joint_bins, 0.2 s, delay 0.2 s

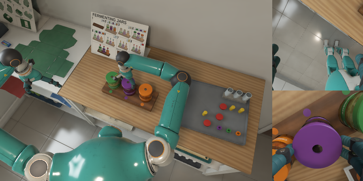R joints 95 53 -72 95 -84 91 -150, 480 -133 141, -1 0 -100, 84 54 -1, 72, tips 0 -46 145, 12 43 147, -12 43 146. L joints 113 80 -69 102 -63 109 -38, 397 272 340, 0 0 -100, 0 -100 0, 126, tips 0 75 145, 12 -74 147, -12 -74 147. Torso joints 479. Base. Camera -73 -181 1088, 46 1 -89, -11 -99 -7

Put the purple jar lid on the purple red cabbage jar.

128 128 128 128 128 128 128 114 128 128 128 128 128 128 128 128 128 128 128 128 128 128 128 128 255 128 128 128 128 128 128 128 128 128 128 128 128 128
